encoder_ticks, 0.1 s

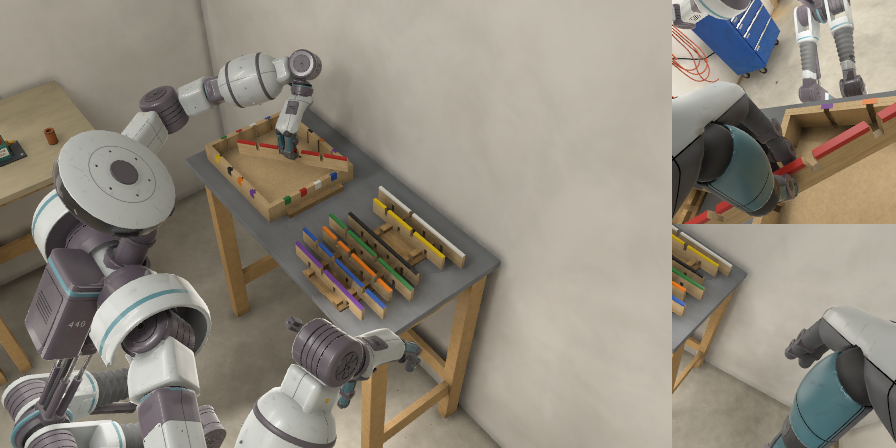R joints -33 68 118 123 102 -98 13, 377 -582 298, 0 0 -100, 100 0 0, 119, tips 21 -14 152, 30 130 154, 6 130 155. L joints 123 44 -70 83 125 -112 -94, 721 237 140, 2 -3 -100, 81 59 -1, 3, tips 22 -46 153, 34 -69 155, 9 -70 155. Torso joints 276. Base. Camera -40 -1067 1366, 40 57 -72, 81 -59 -2
1674,2823,3392,3442,3210,937,2196,119,21,-14,152,30,130,154,6,130,155,3447,2553,1253,2991,3467,771,982,3,22,-46,153,34,-69,155,9,-70,155,276,0,0,2048

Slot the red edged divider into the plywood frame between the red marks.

1675,2823,3392,3442,3210,937,2195,119,21,-14,152,30,130,154,6,130,155,3529,2569,1124,2983,3498,731,826,0,26,-76,140,31,-53,148,8,-55,147,275,0,0,2048
